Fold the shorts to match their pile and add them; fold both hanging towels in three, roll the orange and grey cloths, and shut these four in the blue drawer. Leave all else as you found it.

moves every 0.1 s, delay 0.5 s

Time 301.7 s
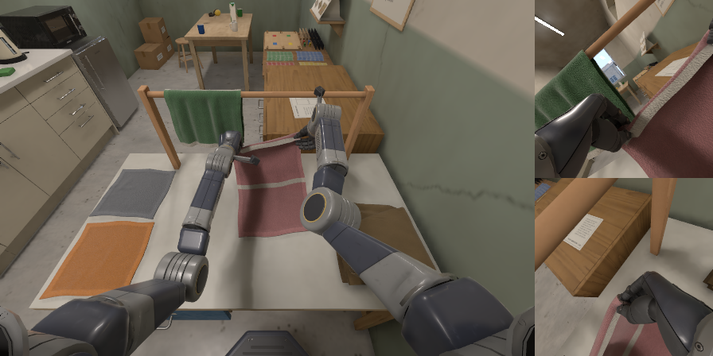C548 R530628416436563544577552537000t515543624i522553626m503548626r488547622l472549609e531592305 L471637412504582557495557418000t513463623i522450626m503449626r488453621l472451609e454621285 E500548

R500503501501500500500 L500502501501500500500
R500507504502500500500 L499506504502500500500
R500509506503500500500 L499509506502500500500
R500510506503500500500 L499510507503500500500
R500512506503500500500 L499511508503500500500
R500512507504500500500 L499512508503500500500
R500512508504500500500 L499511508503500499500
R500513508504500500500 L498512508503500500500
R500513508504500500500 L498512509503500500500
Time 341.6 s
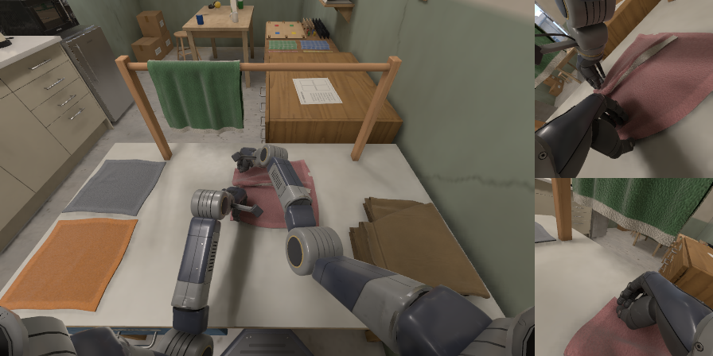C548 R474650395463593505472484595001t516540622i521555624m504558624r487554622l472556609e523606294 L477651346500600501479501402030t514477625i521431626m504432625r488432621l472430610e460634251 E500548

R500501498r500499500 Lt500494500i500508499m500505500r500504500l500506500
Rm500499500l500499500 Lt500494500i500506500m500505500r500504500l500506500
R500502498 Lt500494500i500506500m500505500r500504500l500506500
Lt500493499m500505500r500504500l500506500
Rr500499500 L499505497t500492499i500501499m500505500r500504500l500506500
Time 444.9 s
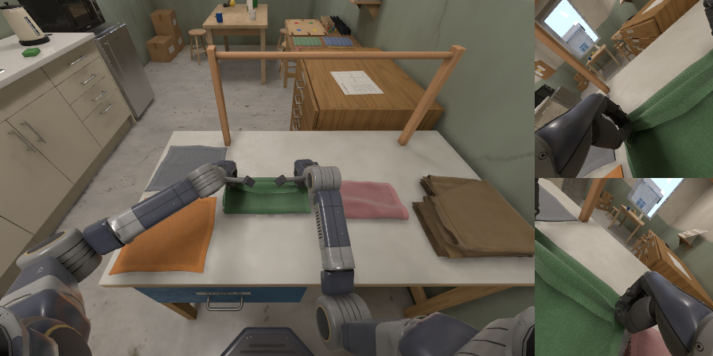C548 R527645373498598520491480598000t516532624i521546624m504544623r487547621l473549609e539630266 L469645372501598520492520402000t517458623i522443626m505445626r487452621l473450609e404602286 E500548

Rt505541479m502491495 Lt504463478
Rt503532486i498487493m501498498r500505501l499505501 Lt502473486i498519491m500508495r500496501l499496501
Rt500512497i500505500m500512501r499514501l498513501 Lt500496497i499503497m500497498r500491500l499491501
Rt499497500i500517501m499520502r499517500l499516501 Lt498513501i499492499m500489500r500483500l499485500
Rt499493501i500519501m500515501r500512500l500513500 Lt498516501i499491499m500489500r500485500
Rt498490501i499517499m501515500r501509499l501506499 Lt498517502i499492499m500490500l500493499
Rt499494501i500508500m501506500l501505499 Lt499509501i500496500m500496500l501494500
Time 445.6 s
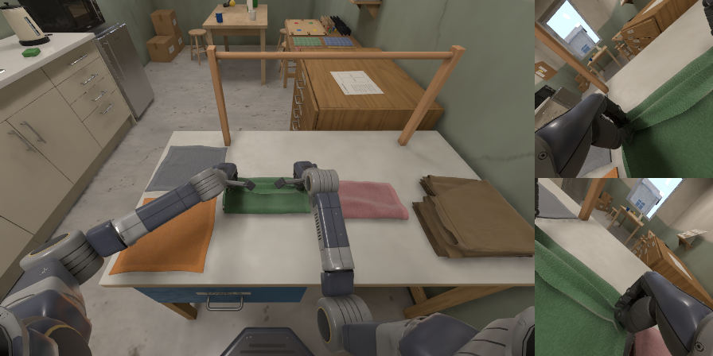C548 R527646374498598521491479597000t516532624i521547624m504545623r487548622l473550609e539630266 L469647372501598521492521403000t517458623i522443626m504445626r487451621l472450609e404602286 E500548

Ri500501500 Lt500502500i500499500m500499500
Rt500500501m500499501r500501500 Lt500499500
Rt500501500i500498500 Li500501500m500501500
Lt501496500r500504500l500504500
Lt501490498i500503499m500501499
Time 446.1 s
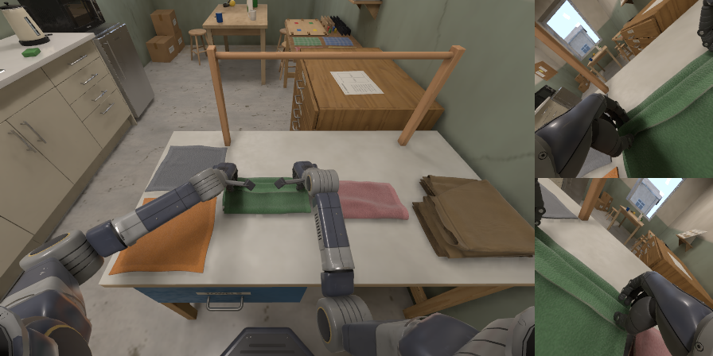C548 R527646374498598521491479597026t515527624i521569625m504567625r488566621l472566609e539630266 L469647372501598521492521403026t515474624i521433625m504432625r487434622l472435609e404602286 E500548

Lt501485496i500506498m500503499
Lt501489497i500505499
Lt500496499i500502500
R500498499 L500497499t500503502i500499501m500500501r500501500l500501500
R500494499 L501493499t499505502r500502500l500502500
R500490499 L501489499t500505502
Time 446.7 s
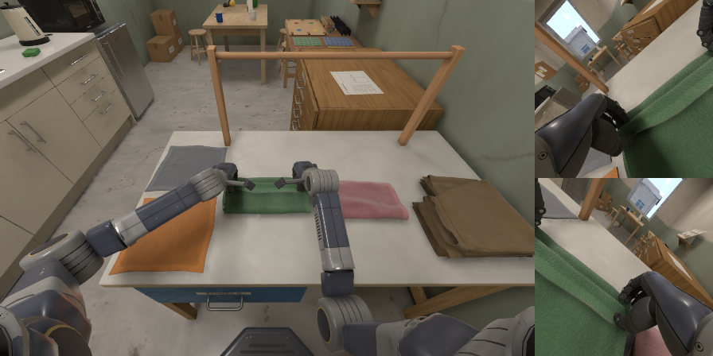C548 R527646374498598521491479597024t515528624i521567625m504566626r488567621l472569609e539630266 L469647372501598521492521403018t515468623i521435625m504434624r487437622l472435609e404602286 E500548

R500488498 L502488498t500503501m500501500r500502500l500502500
R500489496 L502489497t500508501i500497501m500499500r500496500l500497500
R499491494 L503491496m500498500r500494500l500494500
R499494493 L502494495
hold
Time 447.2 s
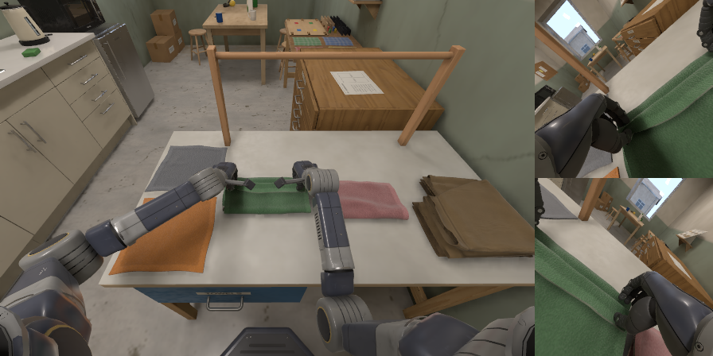C548 R527645374498598521491479597024t515528624i521567625m504566626r488567621l472569609e539630266 L469645372501598521492521403012t515464623i521437625m504435625r487439622l472437609e403601287 E500548

L501499498i500499500
hold
R500499499t500504500i500496500m500495500r500497500l500496500 L500499499t500496500i500505500m500504500r500505500l500505500
R500499495i500490500r500490500l500495500 L500499497t500494500m500510500
R499499492t500504500i500495500m500494500r500496500l500495500 L501499494500501500500t500496500i500506500m500505500r500505500l500505500
